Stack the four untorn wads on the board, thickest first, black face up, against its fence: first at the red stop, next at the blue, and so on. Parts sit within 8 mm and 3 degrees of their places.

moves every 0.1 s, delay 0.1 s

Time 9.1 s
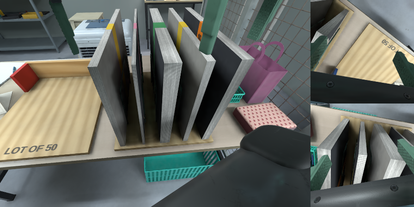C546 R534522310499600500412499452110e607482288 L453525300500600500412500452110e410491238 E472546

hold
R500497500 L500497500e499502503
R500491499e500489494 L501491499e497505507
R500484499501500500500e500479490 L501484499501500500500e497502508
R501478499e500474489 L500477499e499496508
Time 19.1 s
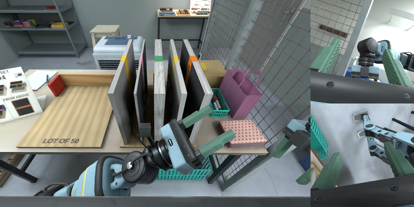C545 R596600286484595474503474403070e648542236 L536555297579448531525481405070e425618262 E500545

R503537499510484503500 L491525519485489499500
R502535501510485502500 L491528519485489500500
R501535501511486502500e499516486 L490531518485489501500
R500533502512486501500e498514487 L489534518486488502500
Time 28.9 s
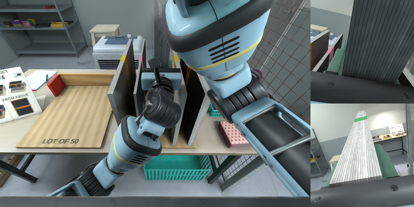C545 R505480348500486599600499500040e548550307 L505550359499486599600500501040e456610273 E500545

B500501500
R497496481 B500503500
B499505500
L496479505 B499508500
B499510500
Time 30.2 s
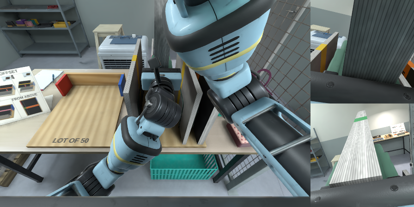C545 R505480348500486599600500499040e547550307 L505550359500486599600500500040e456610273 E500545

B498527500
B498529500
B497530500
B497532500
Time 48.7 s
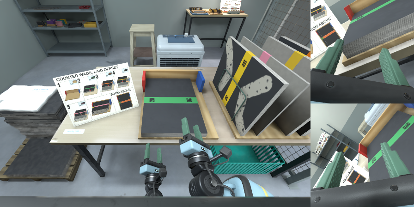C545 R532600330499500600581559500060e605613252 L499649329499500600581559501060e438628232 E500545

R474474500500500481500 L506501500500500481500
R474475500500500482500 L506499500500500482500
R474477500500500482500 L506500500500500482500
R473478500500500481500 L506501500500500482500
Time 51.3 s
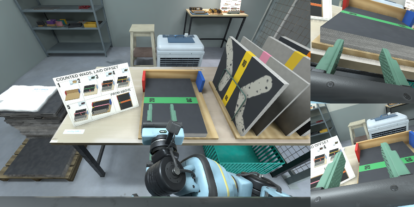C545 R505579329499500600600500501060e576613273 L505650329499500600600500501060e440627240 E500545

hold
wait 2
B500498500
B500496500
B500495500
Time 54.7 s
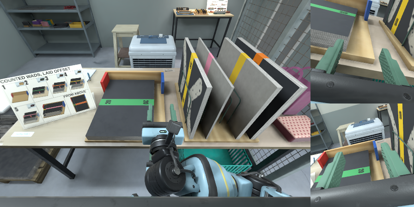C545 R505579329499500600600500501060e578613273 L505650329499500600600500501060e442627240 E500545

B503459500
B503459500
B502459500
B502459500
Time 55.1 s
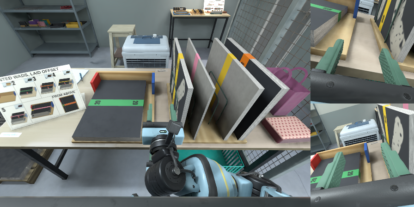C545 R505579329499500600600500501060e576613273 L505650329499500600600500501060e440627240 E500545

B503459500
B503459500
R500500501 B503459500
B503459500
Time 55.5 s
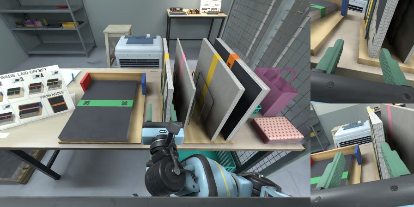C545 R505579329499500600600500501060e576613273 L505650329499500600600500501060e440627240 E500545

B503459501
B503460501
B502461500
B502461500
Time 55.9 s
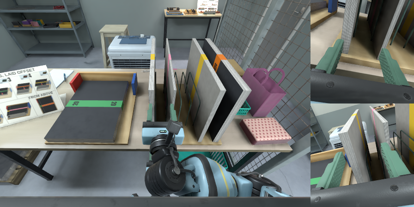C545 R505579329499500600600500501060e575613273 L505650329499500600600500501060e440627240 E500545

B503461500
B503462500
B502463500
B502464500
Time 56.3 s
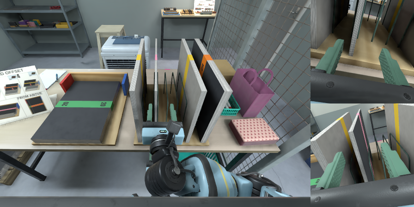C545 R505579329499500600600500501060e577613273 L505650329499500600600500501060e442627240 E500545

B503465500
B503465500
B502466500
B502468500
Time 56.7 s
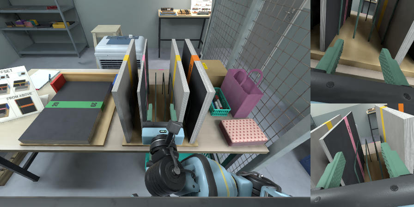C545 R505579329499500600600500501060e576613273 L505650329499500600600500501060e440627240 E500545

B502469500
B502470501
B502471501
B502472500
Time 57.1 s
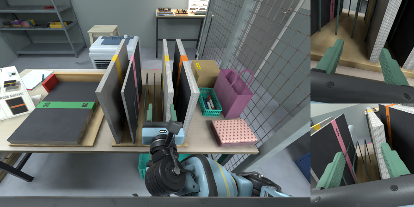C545 R505579329499500600600500501060e576613273 L505650329499500600600500501060e440627240 E500545

B502474500
B502475500
B501477500
B501478500
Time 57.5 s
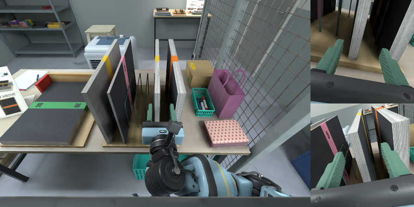C545 R505579329499500600600500501060e577613273 L505650329499500600600500501060e441627240 E500545

B501480500
B502482500
B501483500
B501485500
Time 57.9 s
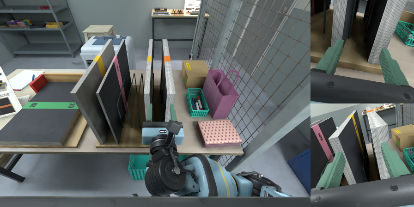C545 R505579329499500600600500501060e575613273 L505650329499500600600500501060e440627240 E500545

B501486500
B501488500
B501490500
B501492500
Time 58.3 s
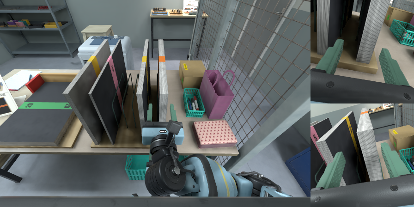C545 R505579329499500600600500501060e575613273 L505650329499500600600500501060e440627240 E500545

B500493500
B500495500
B500497500
hold
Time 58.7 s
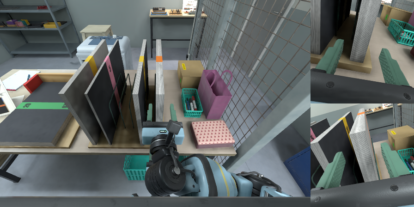C545 R505579329499500600600500501060e575613273 L505650329499500600600500501060e440627240 E500545

hold
hold
hold
hold
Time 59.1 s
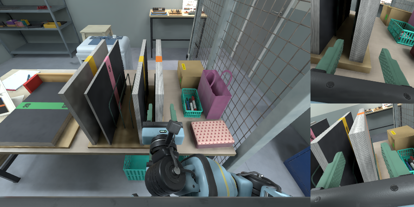C545 R505579329499500600600500501060e576613273 L505650329499500600600500501060e440627240 E500545

R499500509 L500500509
R497501518 L499500519
R497501527 L499500528
R497500533 L499500534
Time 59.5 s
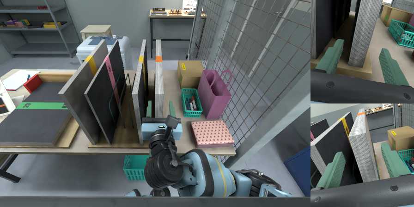C545 R504579336499500600600500501060e575611275 L505650336499500600600500501060e442626244 E500545

R499499536 L500500537
R500500536 L500500537
R500500534 L500501534
R500500530 L501500530
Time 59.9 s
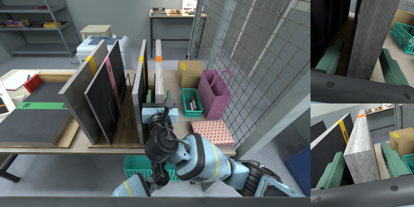C545 R504579350499500600600500501060e575608279 L504650350499500600600500501060e445623252 E500545

R501500523 L500500523
R501500515 L500500515
R500500507 L500500507
L499500506
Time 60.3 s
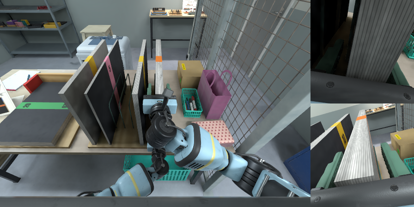C545 R504579358499500600600500501060e574606283 L505650358499500600600500501060e449620259 E500545

hold
R500500504500501500460 L499500506500500500460
R500500504500501500460 L499500506500500500460
R500500504500500500460 L499500506500500500460
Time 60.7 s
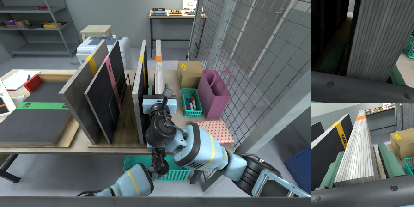C545 R504579358500500600600500500037e574606283 L505650358499500600600499501039e449620259 E500545

R500500504500500500463 L499500506500500501461
hold
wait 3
R500499497501499500500 L501494506501501501500
R500496493 L500487508502501501500
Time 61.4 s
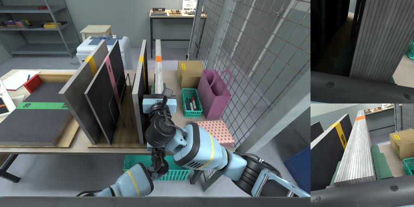C545 R504579358500500600600500500030e574606283 L504650358499500600600500501030e449620259 E500545

R499490489502499500500 L500479509
R499482486503499500500 L500469510503500500500
R497471483504499500500 L501457510504500499500
R497462480505499500500 L500448511505500499500
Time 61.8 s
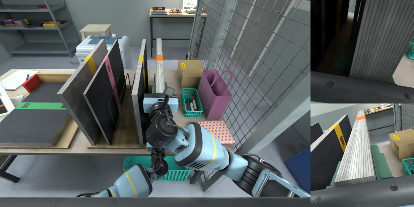C545 R505576357500500600600500500030e574605282 L504647356499501600600501501030e447621256 E500545

R497455479505499500500 L500441510506500499500
R497450479506499500500 L500436510506500499500
R497446477507499500500 L500431511507500499500
R497444475507499500500 L500430510507500499500e496493515
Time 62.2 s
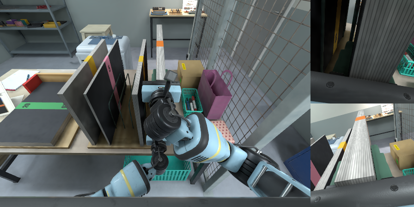C545 R505559354501496600600500499030e571600288 L504630357499497600600500501030e443622255 E500545

R497443476506499500500 L500429509507500499500
R498443478506499501500 L499429509506500500500
R498443481 L499429509
R497442483 L499429508
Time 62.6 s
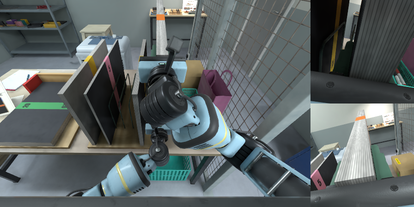C545 R505533350501489599600500499030e563587297 L505604358500490599600501500030e442620259 E500545

R497442485 L499429508
R497443485 L498430508
R497443485 L498430507
R496443485 L498431506
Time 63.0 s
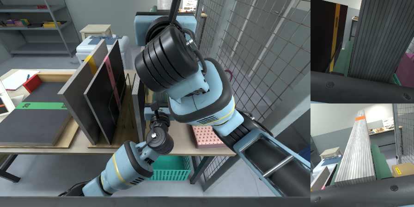C545 R505510350501489599600500499030e555571304 L505580358500489599600501500030e446617266 E500545

R496446484503499500500 L498434506
R497451484 L498439506
R497458484 L498446505
R497466485 L498454505
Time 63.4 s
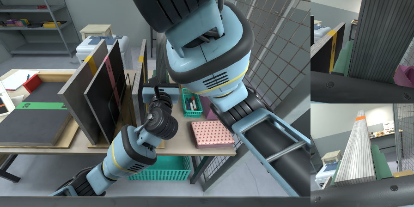C545 R505491350501489599600500499030e551558307 L505562358500489599600500500030e450612272 E500545

R497475485 L498463505
R497482485 L498470505
R497489485 L498477504
hold
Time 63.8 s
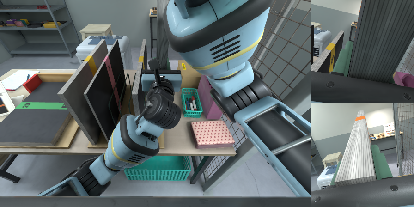C545 R505481350501488599600499499030e549549308 L505551358500488599600500500030e453608277 E500545

hold
hold
hold
B500501500
B500503500
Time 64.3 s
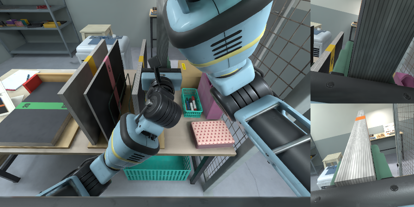C545 R505480350501488599600499499030e549549308 L505551358500489599600500500030e453608277 E500545

B500505500
B499506500
B499508500
B499510500
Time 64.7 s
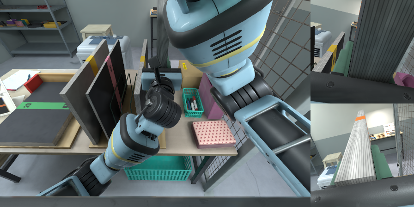C545 R505481350501488599600499499030e549549308 L505551358500489599600500500030e453608277 E500545

B500512500
B499513500
B499515500
B499517500
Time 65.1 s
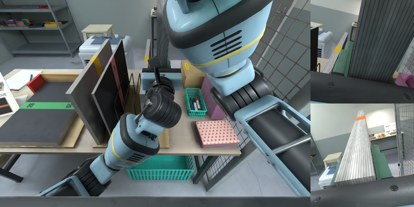C545 R505481350501488599600499499030e550549307 L505551358500489599600500500030e454608277 E500545

B499519500
B499520500
B499521500
B498523499
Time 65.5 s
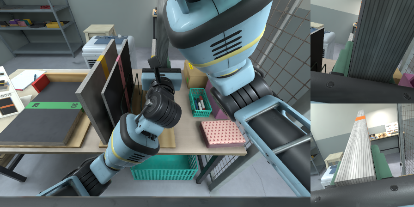C545 R505481350501488599600499499030e549549308 L505551358500489599600500500030e453608277 E500545

B498525499
L497484503502500500500 B498526500
B498528500
B498529500
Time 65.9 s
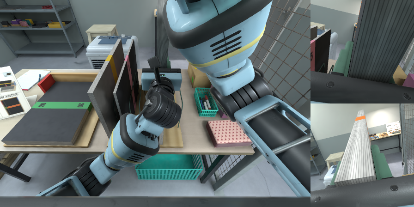C545 R505481350501488599600500499030e549549308 L505551358500488599600500500030e453608277 E500545

B498531500
B498531500
B498532500
L498484504 B498534500
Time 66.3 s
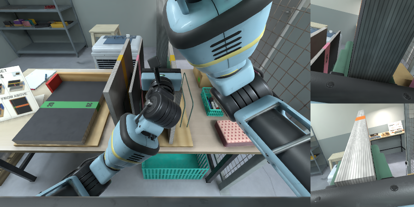C545 R505481350501488599600499499030e549549308 L505551358500489599600500500030e453608277 E500545

B498535499
B498536499
B498537500
B497537500
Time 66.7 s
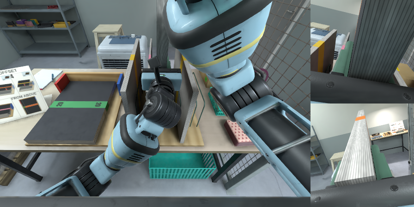C545 R505481350501488599600499499030e551549308 L505551358500488599600500500030e455608277 E500545

B497537500
B497539500
B498540500
B498540499
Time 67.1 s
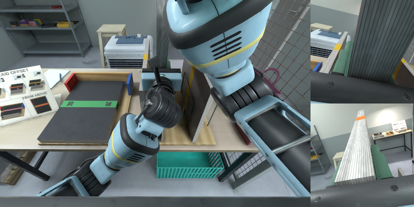C545 R505481350501488599600499499030e551549308 L505551358500488599600500500030e455608277 E500545

B497540499
B497540500
B497541500
B497541500
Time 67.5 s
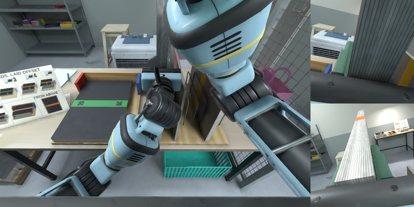C545 R505481350501488599600499499030e549549308 L505551358500488599600500500030e453608277 E500545

B497541500
B498541500
B498541499
B497541499
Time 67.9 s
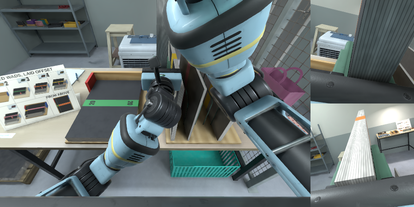C545 R505481350500488599600499499030e549549308 L505551358500488599600500500030e453608277 E500545

B497540500
B497540500
B498540500
B498540500
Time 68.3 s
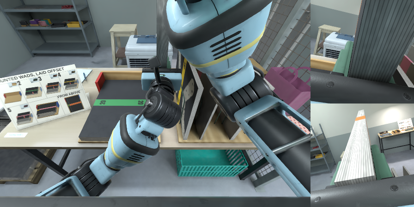C545 R505481350501488599600499499030e549549308 L505551358500488599600500500030e453608277 E500545

B498539500
B497538499
B497538499
B497537500
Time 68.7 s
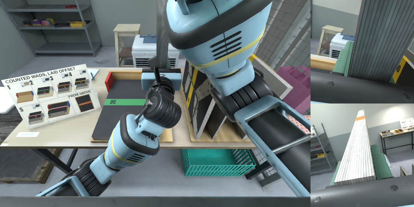C545 R505481350501488599600499499030e551549308 L505551358500489599600500500030e455608277 E500545

B498535500
B498534500
B498534500
B498533500
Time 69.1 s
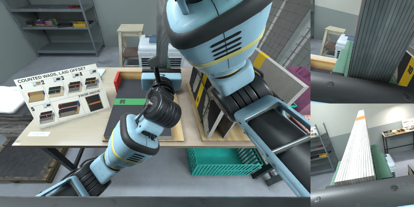C545 R505481350501488599600499499030e549549307 L505551358500488599600500500030e453608277 E500545

B498531500
B498530500
B498529499
B498528499
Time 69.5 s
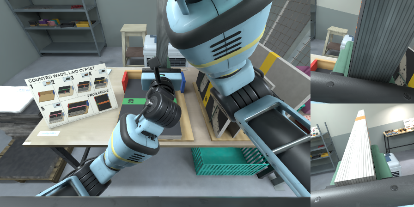C545 R505481350500488599600499499030e550549308 L505551358500488599600500500030e454608277 E500545

B498526500
B498525500
B499524500
B499522500
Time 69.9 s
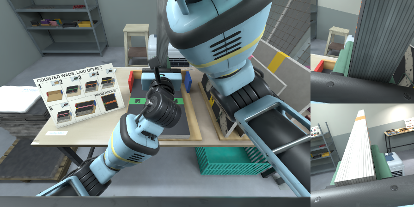C545 R505481350501488599600499499030e550549308 L505551358500488599600500500030e454608277 E500545

B499520500
B499518500
B499517500
B499515500
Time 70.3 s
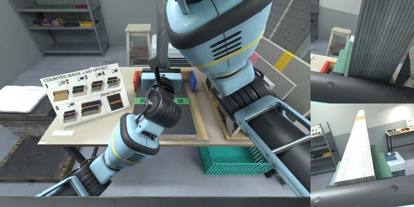C545 R505481350501488599600499499030e550549308 L505551358500488599600500500030e454608277 E500545

B499514500
B499512500
B499510500
B499508500
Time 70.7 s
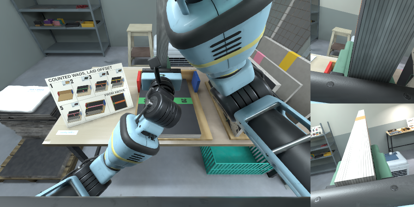C545 R505481350501488599600499499030e550549308 L505551358500488599600500500030e454608277 E500545

B499506500
B500504500
B500502500
hold
